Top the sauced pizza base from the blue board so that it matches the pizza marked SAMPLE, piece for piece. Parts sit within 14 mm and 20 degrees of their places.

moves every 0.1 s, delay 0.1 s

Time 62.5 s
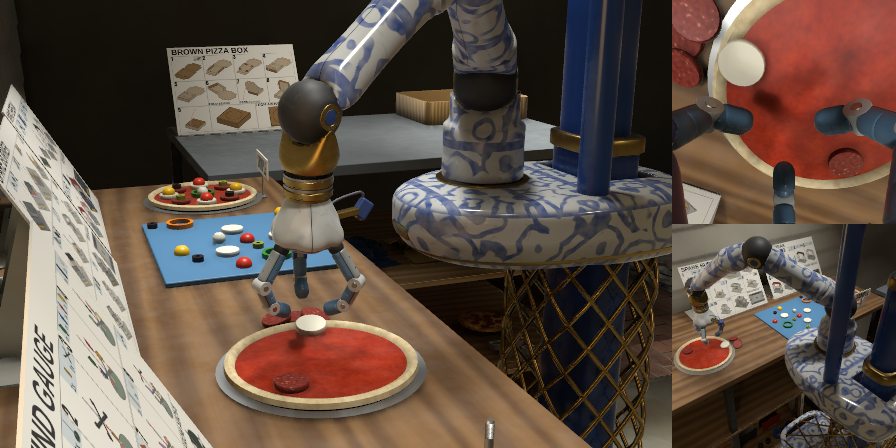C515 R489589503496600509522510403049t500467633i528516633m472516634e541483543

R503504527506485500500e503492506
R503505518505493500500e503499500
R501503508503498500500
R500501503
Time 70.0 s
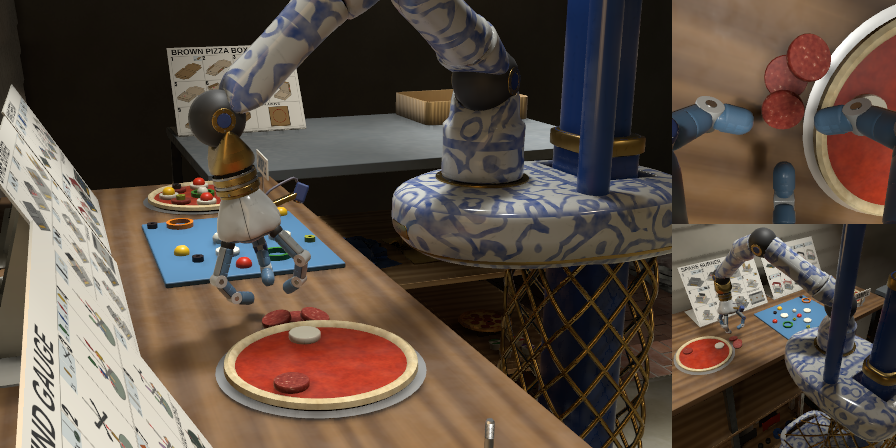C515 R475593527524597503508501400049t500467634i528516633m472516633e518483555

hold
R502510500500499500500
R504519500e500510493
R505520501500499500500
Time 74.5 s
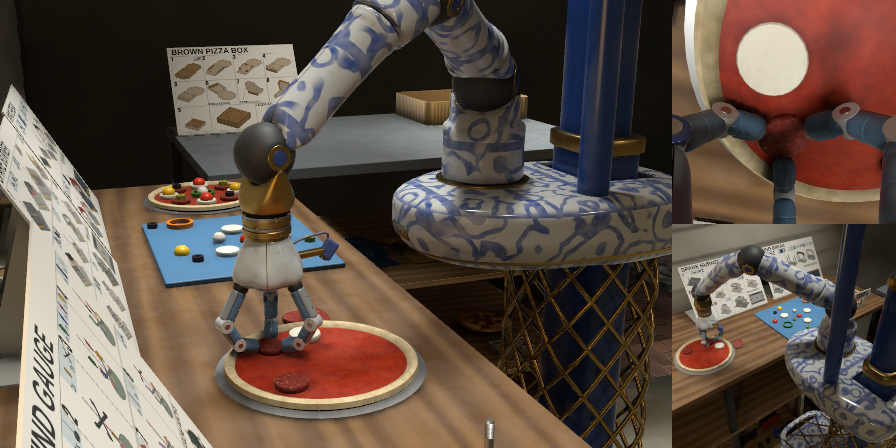C515 R477602501500600500504500400033t500476632i522513632m478513632e530493542

Rt500497500i503502500m497502500
Rt500496500i504502500m496502500
Rt500495500m497502500
Rm498501501
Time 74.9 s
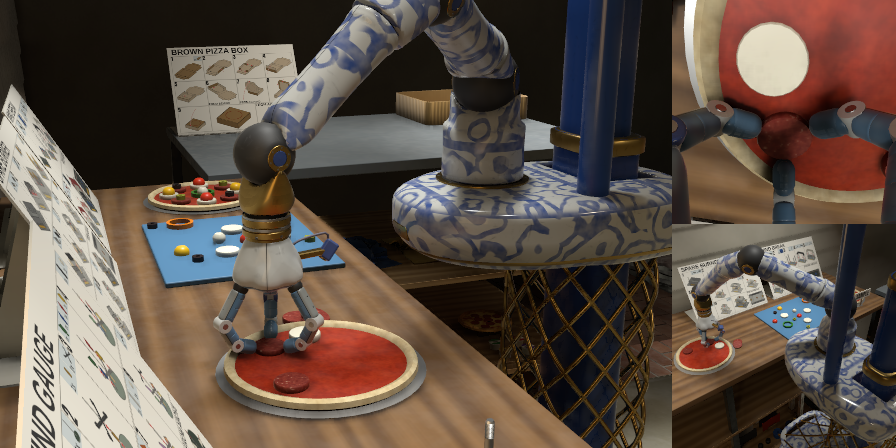C515 R477602501500600500504500400041t500473632i525515632m475514632e530493542

Ri501500501
hold
hold
R500490500499499504500t500497501i502501501m498501501
R502479502499497508500
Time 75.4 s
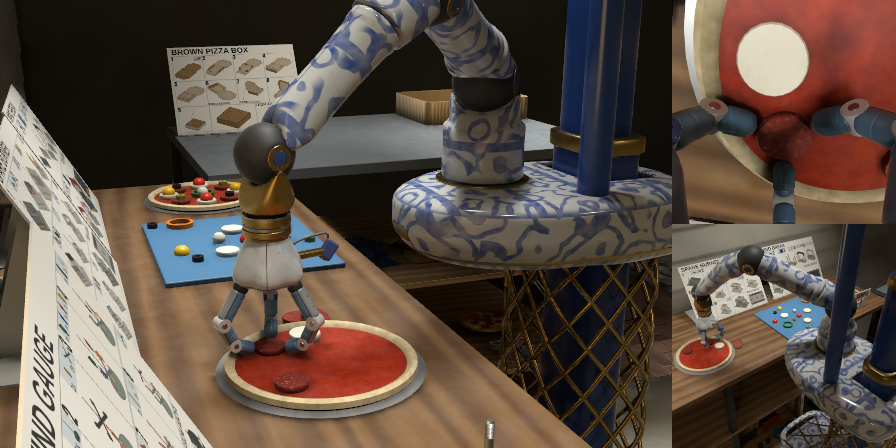C515 R477602501499600500504500400045t500470633i527515633m473515633e530493542

R509473512500495508500t500498501
R515473524500495508500
R523481537500495509500
R529491546501494508500
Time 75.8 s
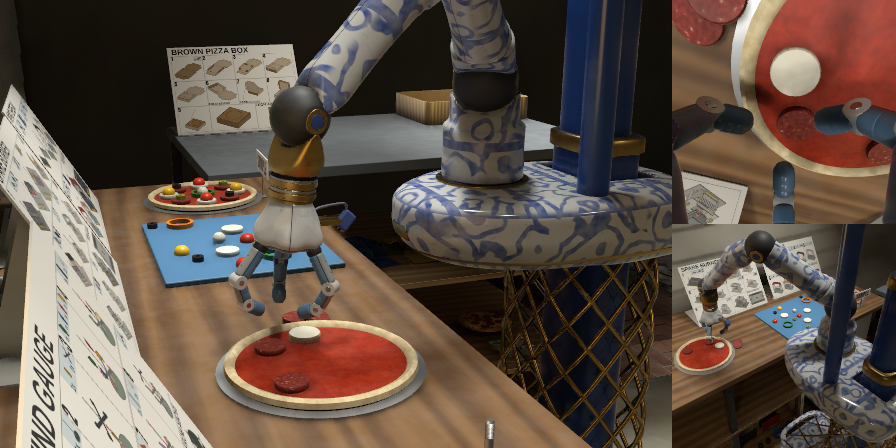C515 R482591508486599498511500401049t500467634i528516634m472516634e539480546

R527499545501494508500
R523505538501495508500
R517509528502495508500
R510510517502496508500
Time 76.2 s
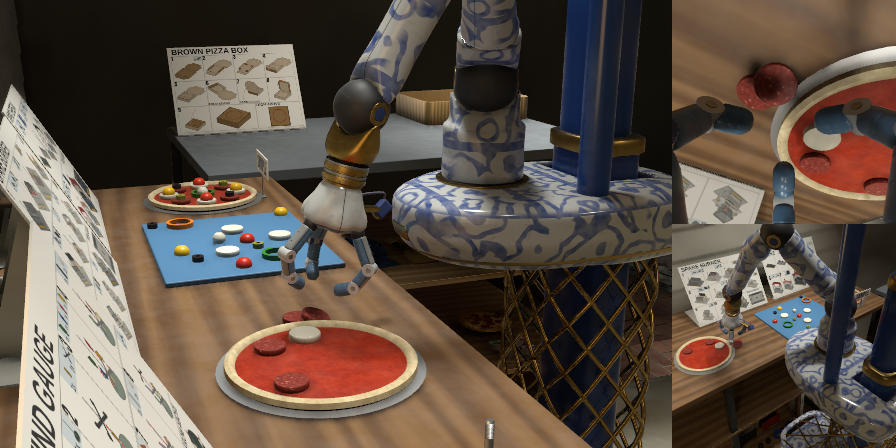C515 R492591526474596496520502402049t500467634i528516634m472516634e550467555

R505506508
hold
hold
hold
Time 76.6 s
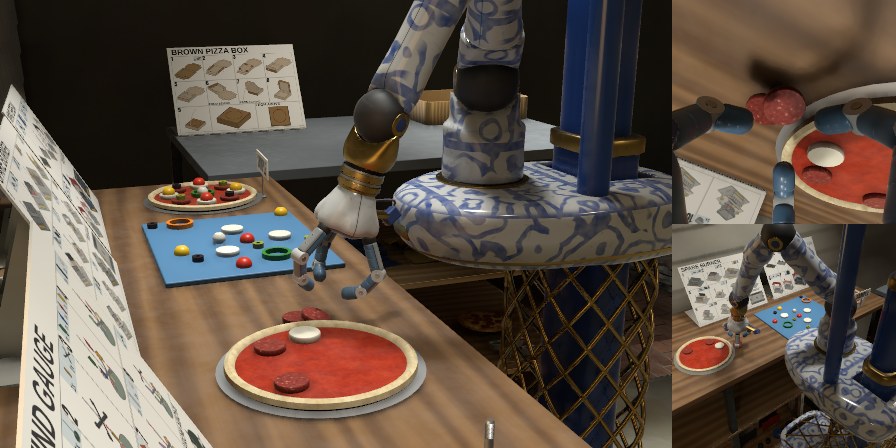C515 R494593529468595497522504403049t500467634i528516634m472516634e555467555

R498510500500500499500
R495519501500500498500
R494519501
R495515500500500499500
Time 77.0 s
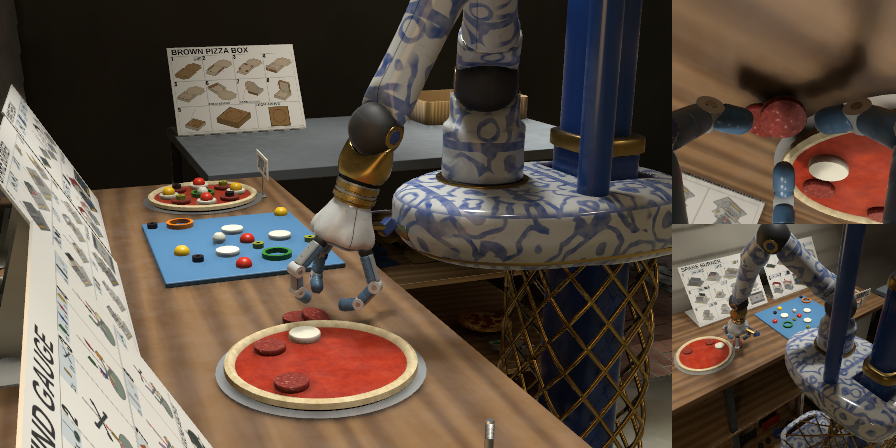C515 R493598529470595497522504403049t500467634i528516634m472516634e551470553

R496512500
R497509501
hold
R500500500
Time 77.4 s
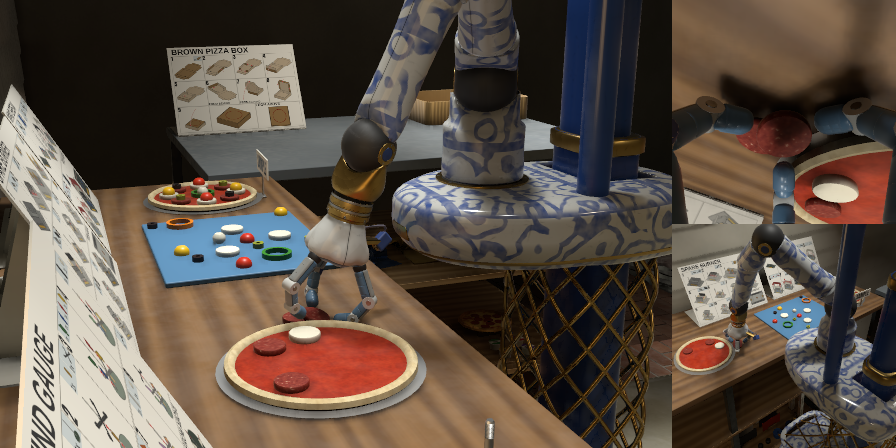C515 R491603529471596497522504403049t500467634i528516634m472516634e547473550

hold
Rt500506499i495497499m505497499
Rt500511499i490495499m510495499
Rt500511499i490495499m510495499
R500500500
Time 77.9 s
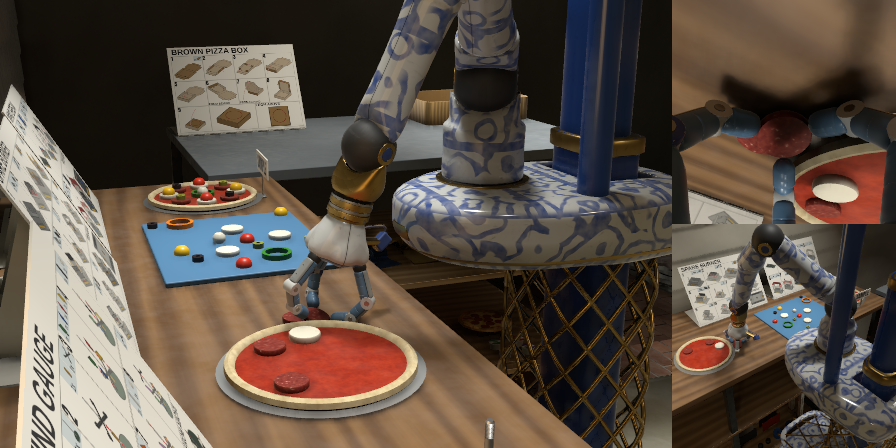C515 R491603529471596497522504403036t500475633i523513633m477513633e546473550

Rt500502499i498499498m502498498
Rt500503497i495497496m505496496
Rt500505496i493495494m508495494
Rt500506497i492495495m509495495
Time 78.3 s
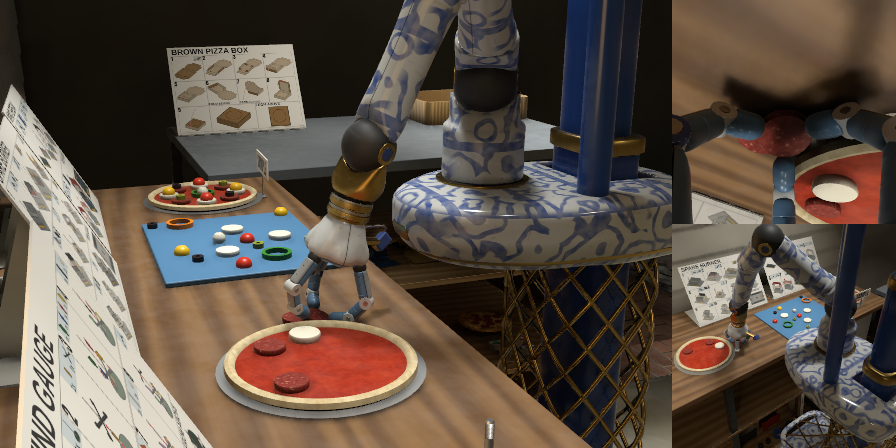C515 R491603529471596497522504403034t500476633i522513633m478513633e547473550

R501498500
R502495500
R501490500500500498500
R500486500501500493500e494490511
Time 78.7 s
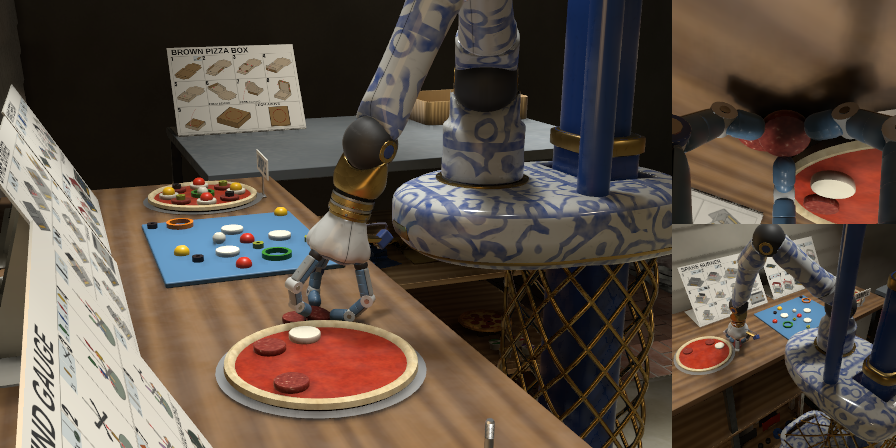C515 R492602529471596497522504403034t500476633i522513632m478513633e547472550

R499484501502500488500e486490514
R499483500502500486500
R499485500501500485500
R498488500501500486500
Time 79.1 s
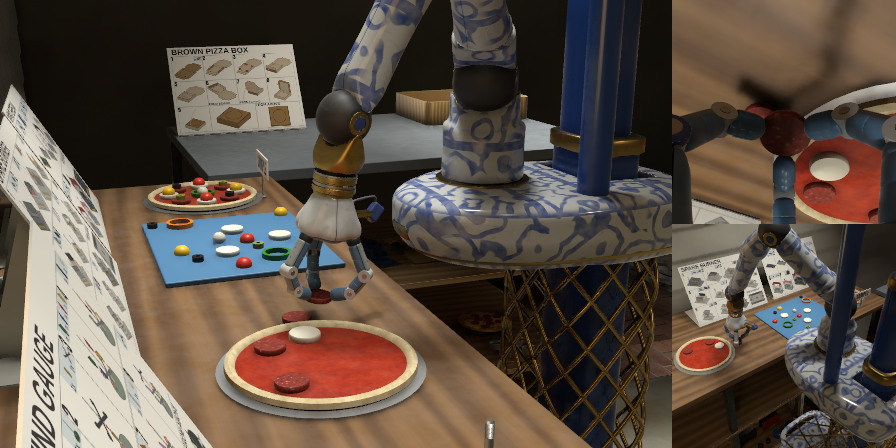C515 R492595529488599499523502403033t500476633i521512632m478513633e542468556

R498492500501500490500
hold
hold
hold
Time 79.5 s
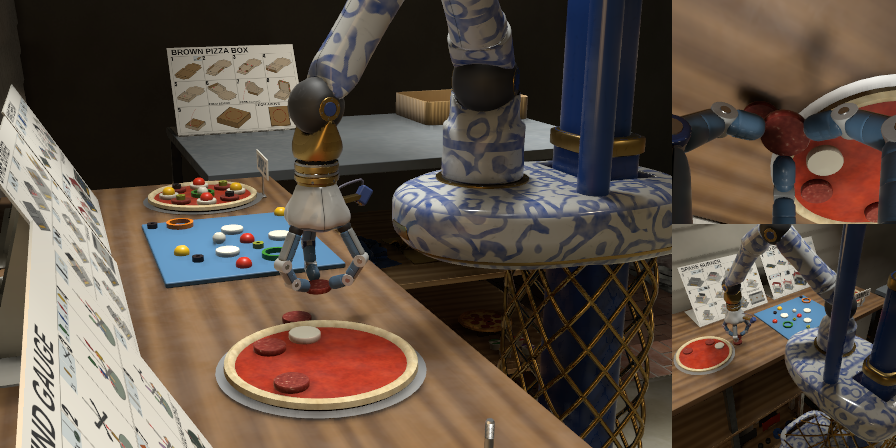C515 R492592529499600500523500403033t500476633i521512632m479512633e536468559

R503495493500499500500i494496497
R506490485500496500500
R510490476500490500500
R513492466500483500500
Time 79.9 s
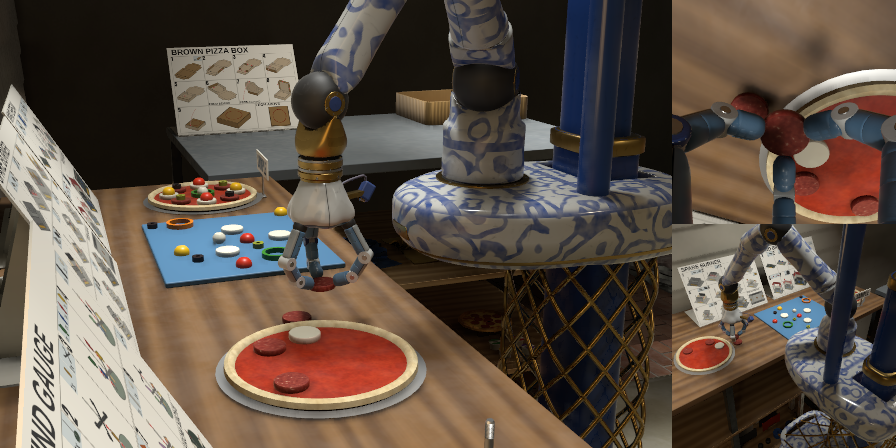C515 R494589525499600500528500404033t500476633i521512632m479512633e538467559

R517495458500475500500
R519498452500469499500e506512484
R520501450500467499500
R520504451500468500500
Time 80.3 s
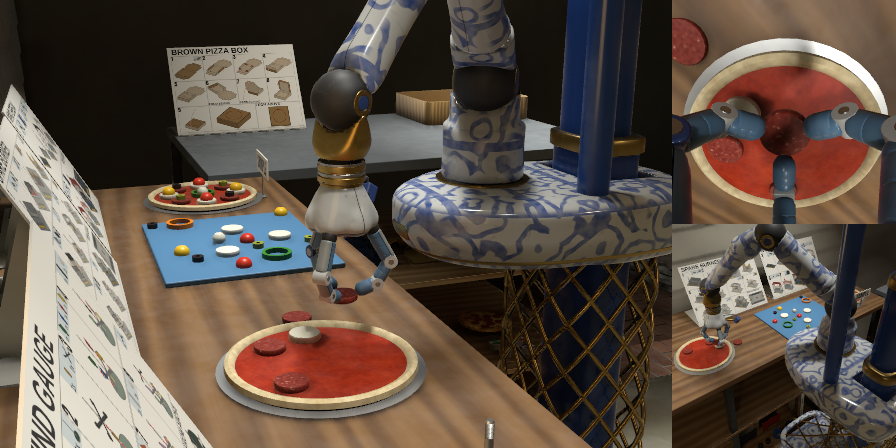C515 R501587505500600501563501423032t500476633i521512632m479512633e541471554

R518509456499473500500
R515513462499480500500
R511518472499488500500
R507521483499495500500
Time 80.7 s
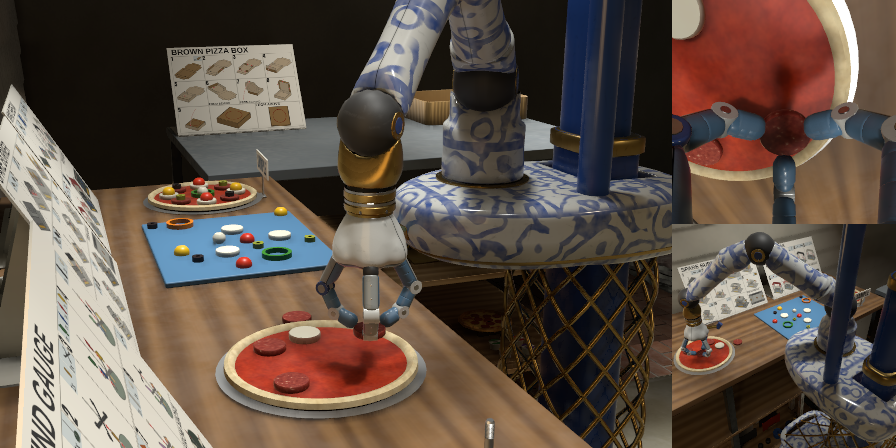C515 R509592487500600501587501451032t500476633i522512632m479512633e541481545

R503520492
R501518498499500500500
R500513501
R500508501t500505497i495497498m505497497
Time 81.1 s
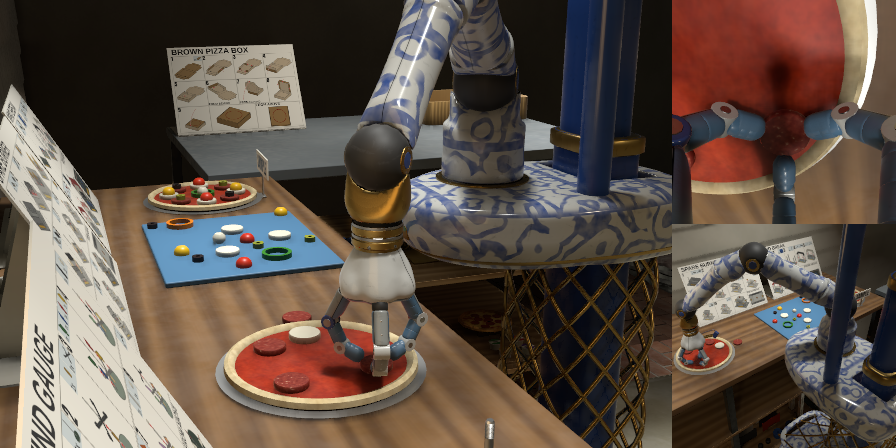C515 R510601484500600501588500453032t500476633i522512632m479512633e540488541

R500504500t500502499i498499499m502499499
Rt500499500i500501500m499500500
Rt500498500i501501500m499501500
Rt500497500i502501500m498501500
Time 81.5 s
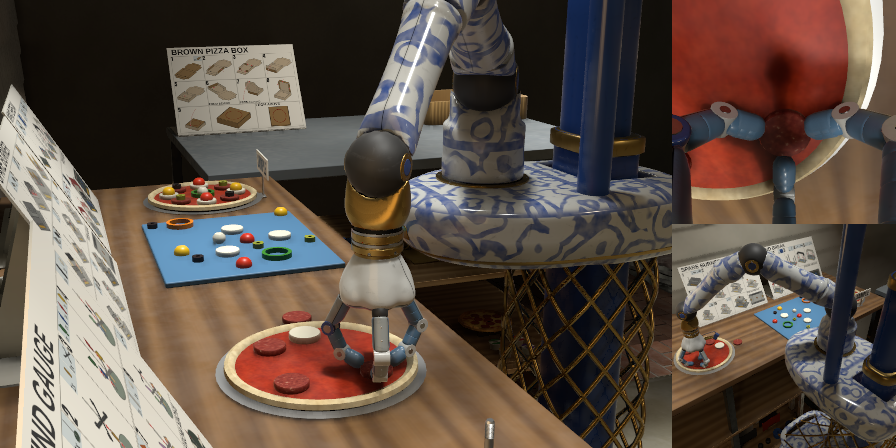C515 R510602483500600500588500453033t500476633i522512632m479512632e539489540

Rt500497500i503501500m497502500
Rt500495500i505503500m495503501
hold
Ri502502500
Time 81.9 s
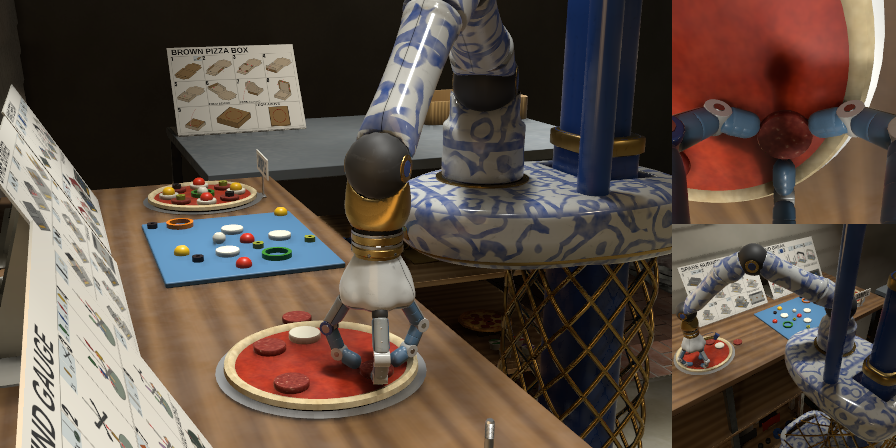C515 R510602484500600500588500453044t500470633i526515632m474515633e539489540

hold
Ri499500500
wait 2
R500490501
R499480502t500498501i502501501m498501501
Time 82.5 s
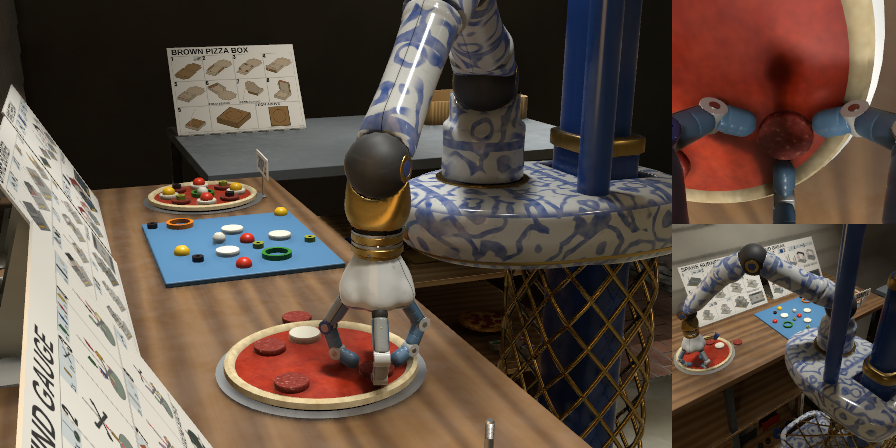C515 R510602484500600500588500453045t500469633i526515632m473516633e539489540

R495474509500502500500e505482510
R489472519500506500500
R482476533500515500500
R476483544501523500500
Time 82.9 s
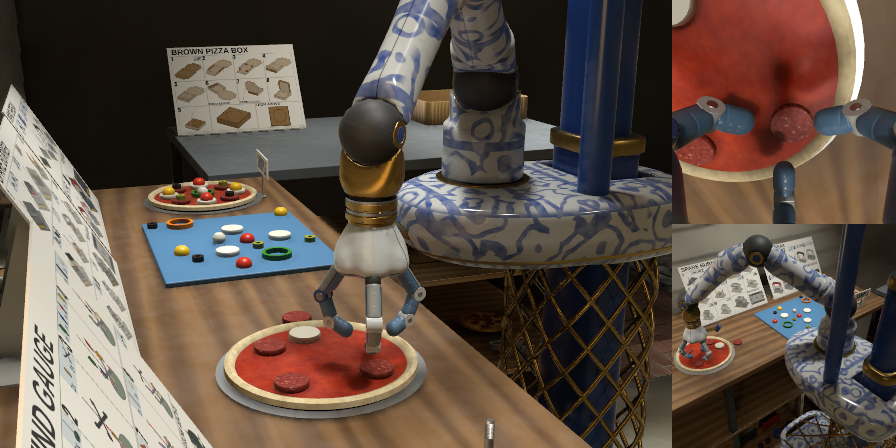C515 R508592488500600500586500449049t500468634i528516633m472516634e541481545

R474490549501529500500
R474496550500532500500
R473501550500533500500
R474505548501530500500e493494510
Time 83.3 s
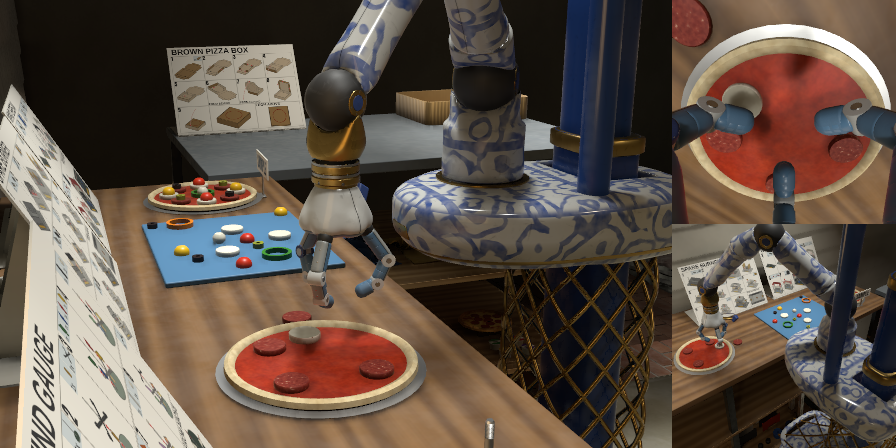C515 R497587509499600499558500419049t500468634i528516633m472516634e538471555

R477509542501523500500e492498506
R482512534501515500500
R488513523501508500500
R494512512
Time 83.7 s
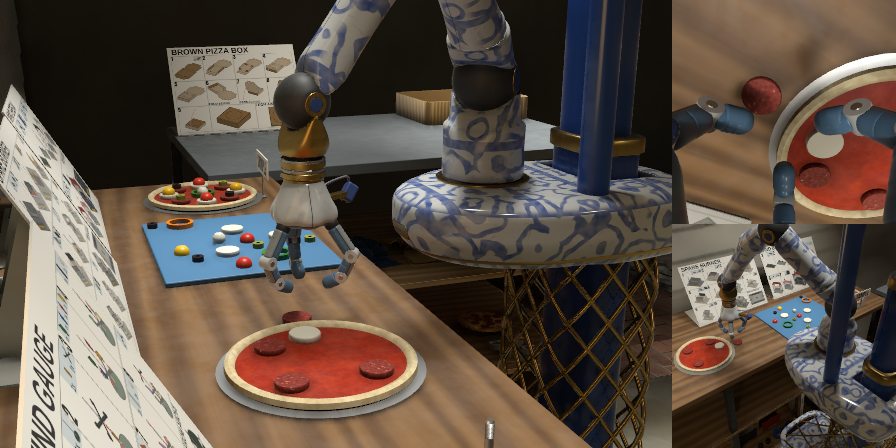C515 R487591527500600500525500403049t500468634i528516633m472516634e534469559

R498508505
R499502501500500500500
hold
hold
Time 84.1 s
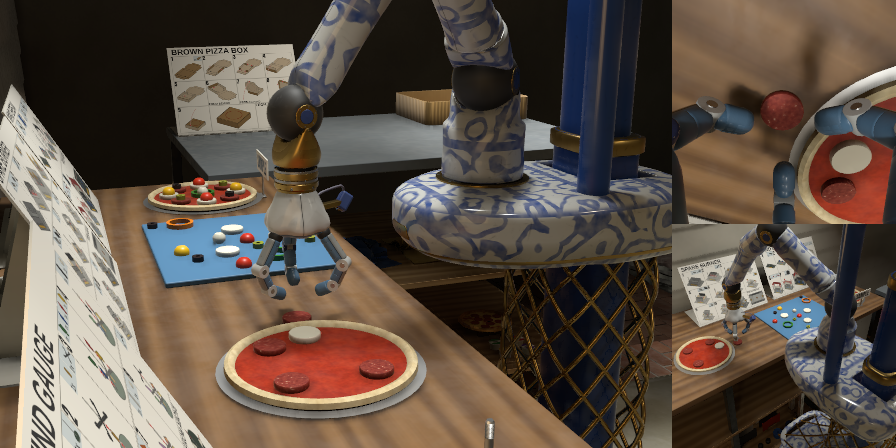C515 R485594531500600500523500403049t500468634i528516633m472516634e531471559

R499509500
R499518500
R499523500
R500523501
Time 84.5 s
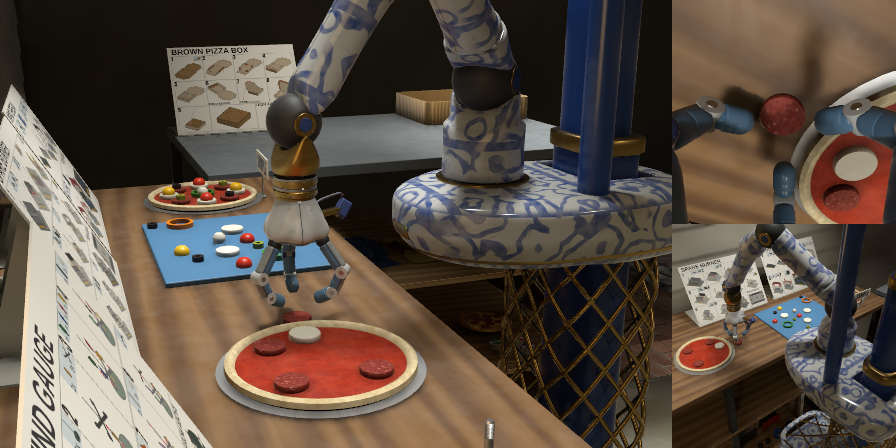C515 R485598530500600500523500403049t500468634i528516633m472516634e529473557

R500517501
R500510500
R500504500
hold
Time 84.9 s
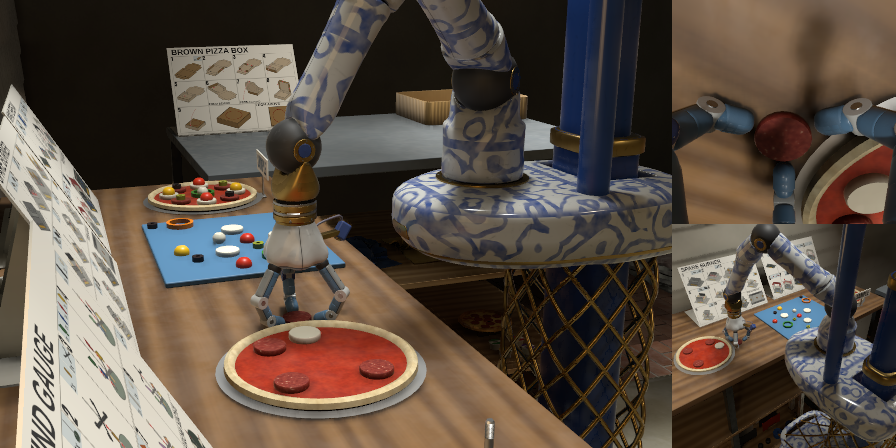C515 R484606531500600500523500403049t500467634i528516633m472516633e526477555

Ri501500501
hold
Rt500499501i501500502
R500500500
R500497500m499501502
Ri501501502
Ri500501500m499500500
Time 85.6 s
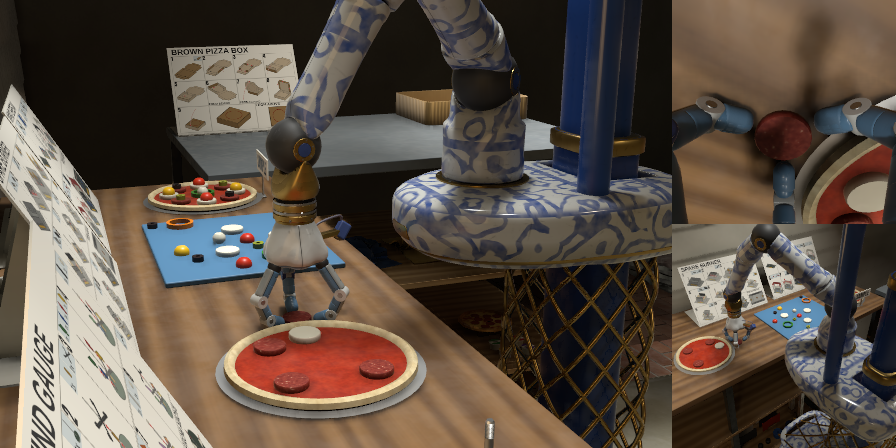C515 R484605530500600500523500403050t500467634i529516634m471517634e526477555

Rt500503498i498499498m502498498
Rt500509498i493496498m507496498
Rt500511499i490494499m510494499
Ri491495499m510495499
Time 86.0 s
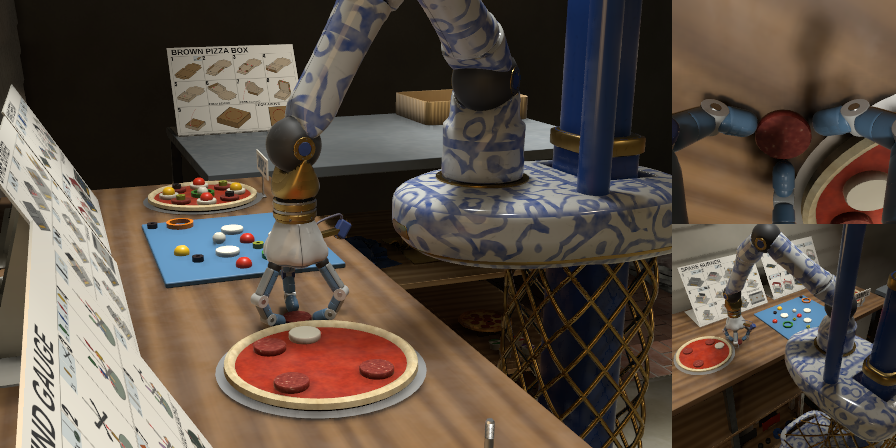C515 R484605531500600500523500403042t500472633i525515633m474515633e526477555

Rt500504500i498499500m502499500
Rt500505498i497498497m503498497
Rt500506497i495497496m505497496
R500498500
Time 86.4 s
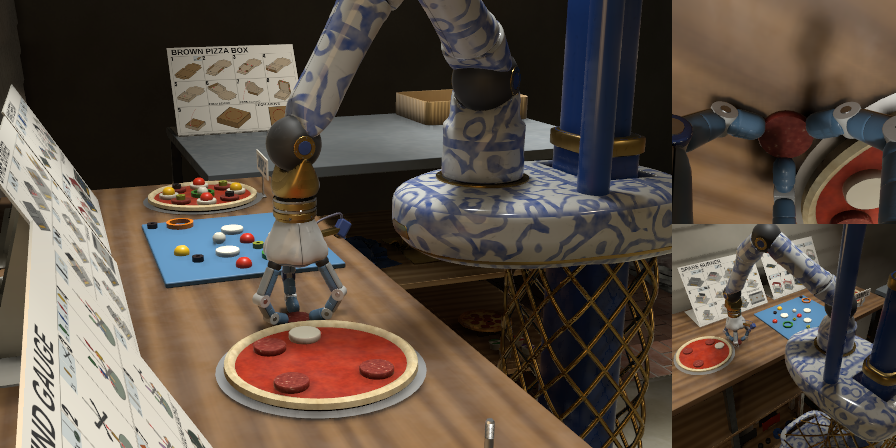C515 R484605531500600500523500403035t500476633i523513633m477513633e527477555

R501494500t500506497
R501487500i494496497m506496497
R500482500
R500479500t500507497i493495496m507495496
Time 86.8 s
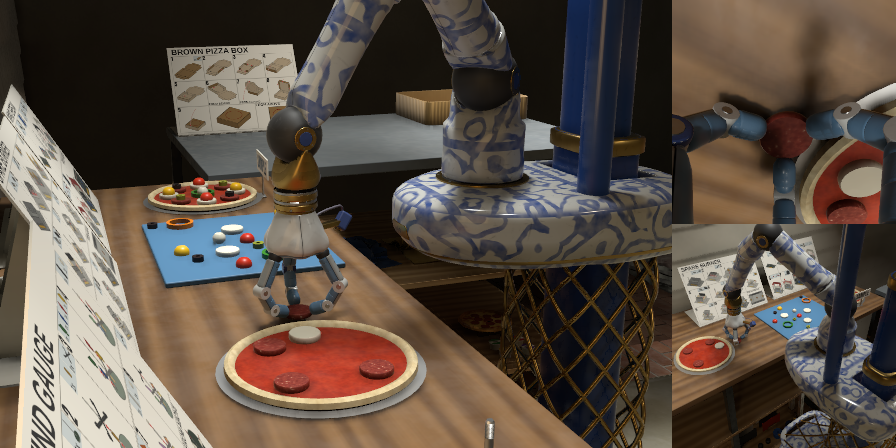C515 R485601530500600500523500403034t500477633i522513633m478513633e528475556

R500479501e511490505
R500486500
hold
hold
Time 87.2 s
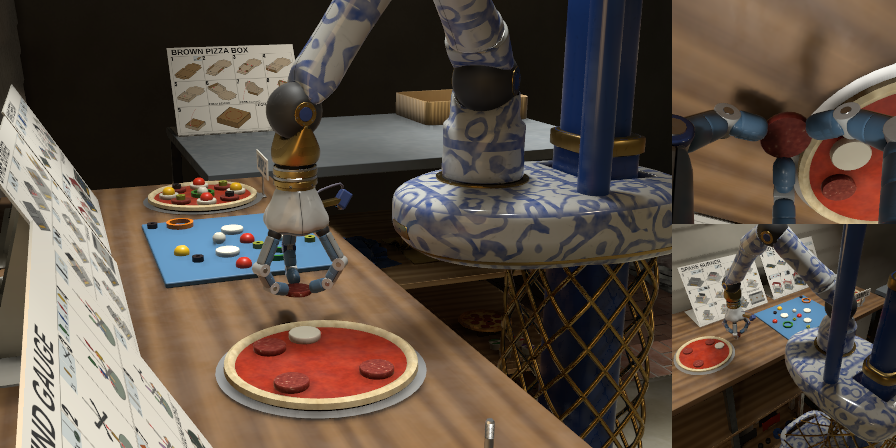C515 R485594531500600500523500403033t500478633i522513633m478513632e532471559

hold
R504494495500498500500
R510490488500495500500
R518491478500493500500
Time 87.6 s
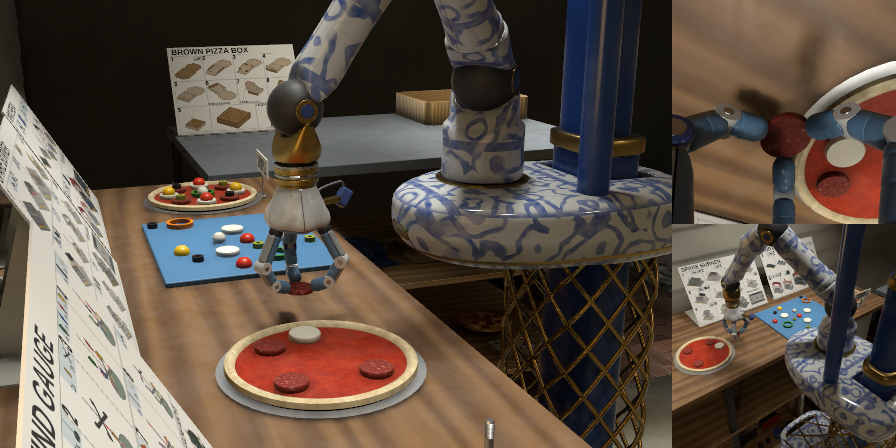C515 R486592529500600500525500403032t500478633i522513633m478512632e532470559

R524494470500492500500
R527500466500491500500t500506496i492496496m507497497
R526506467500491500500
R521513474500490500500
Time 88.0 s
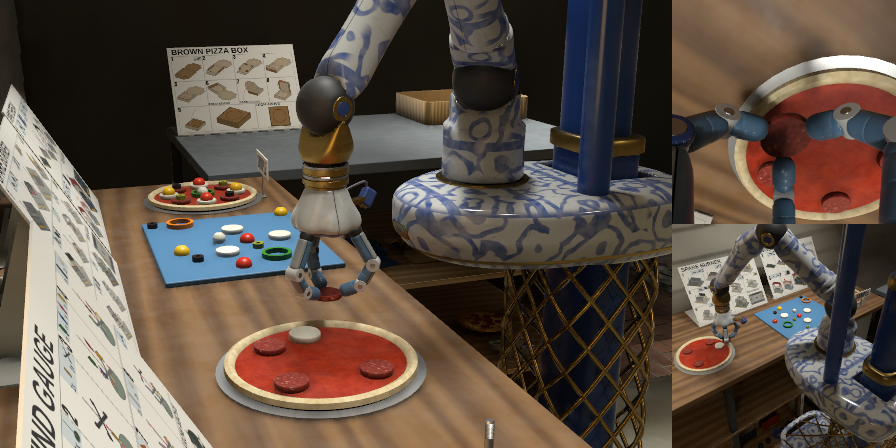C515 R496591516499600500537501407032t500479633i522514633m478512632e538470556

R515518482500490500500
R507520491500491500500
R502519498499492500500
R500514501499493499500
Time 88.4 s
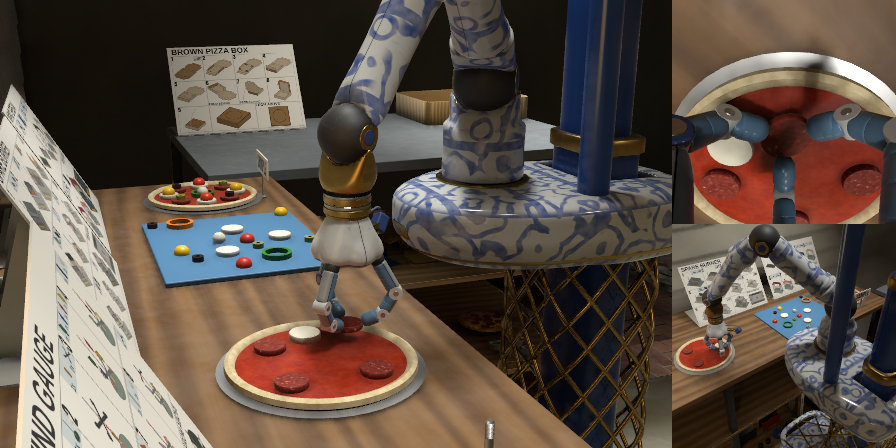C515 R502599509499600501550501414032t500479632i522514633m478513633e539476550

R500508501500494500500t500504498i495496497m506498497
R500504500t500501499i498499499m502499499
Rt500499500i501500500m499500500
Rt500499500i501501500m499501500
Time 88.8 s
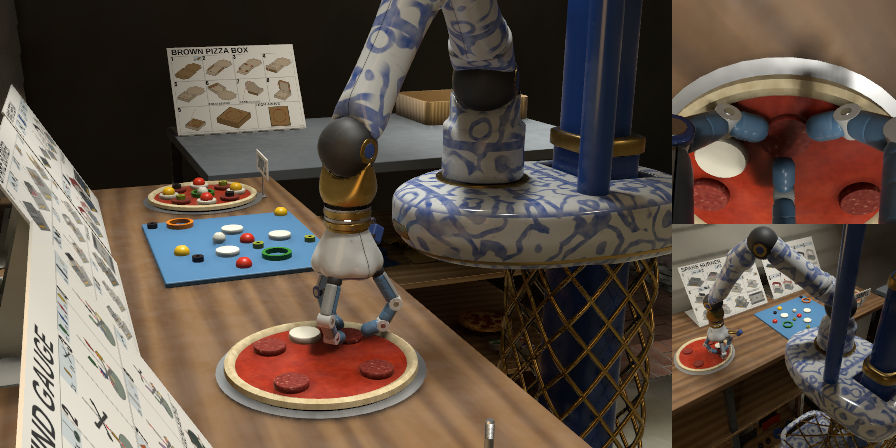C515 R502602509499600501556501417032t500478633i521514632m478512632e537478549

Rt500498500i502502500m498502500
Rt500497500i503502500m497502500
Rt500492500i505503500m495503500
Ri503501500
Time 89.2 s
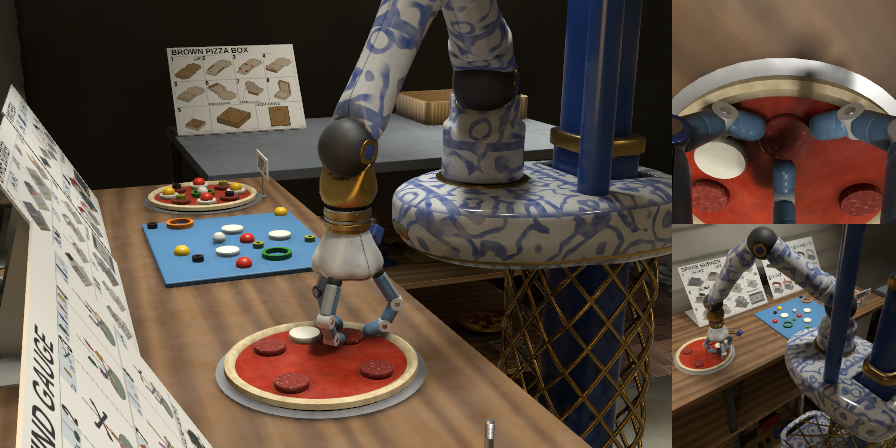C515 R502602509499600501556501417040t500474632i525516632m475515632e537478549

Ri502499500m498501500
hold
Rm501499500
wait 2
R500489500e505494503
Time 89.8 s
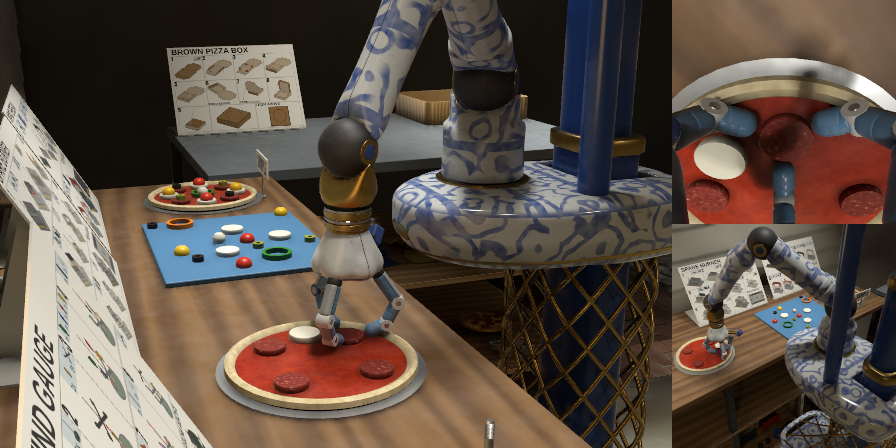C515 R502602509499600501556501417045t500470632i527515632m474515632e537478549

R499478502t500497501i502501501m498501501e507487509
R496473515500502500500e505481517
R492473530500506499500t500498501m498501501e503476524
R488477545500511499500m499501501e500475528
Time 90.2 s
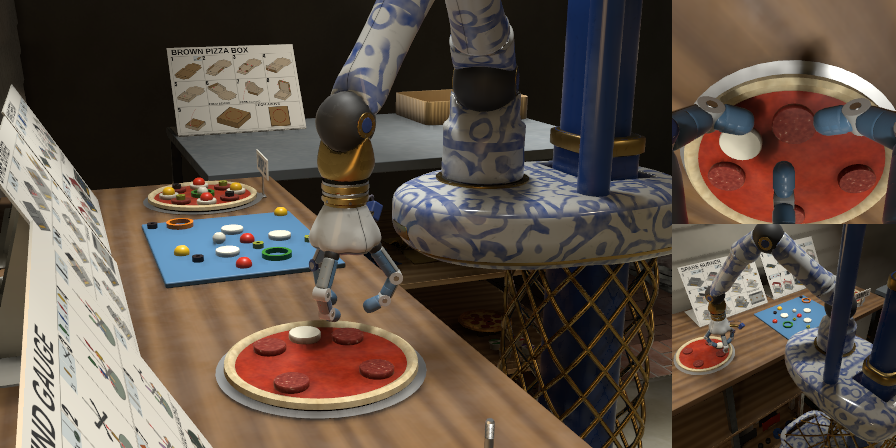C515 R501593513499600500554501416049t500467633i528516633m472516633e539473553

R486483556500517500500e498476529
R485488561500521500500e498480528
R484491562501524500500
R484494562501527500500
